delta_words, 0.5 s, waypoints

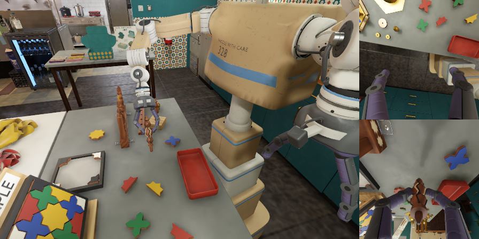R -132 483 637, 14 87 -48, 96 0 27, 25, tips 0 -22 146, 0 20 146. L 222 278 222, 0 100 0, -47 0 88, 126, tips 0 75 146, 0 -74 147. Base. Camera 599, 0 56 83, 100 0 0

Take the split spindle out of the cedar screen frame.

R right 9 down 5 near 22 tipnear 2 close 15t500513495i500481493
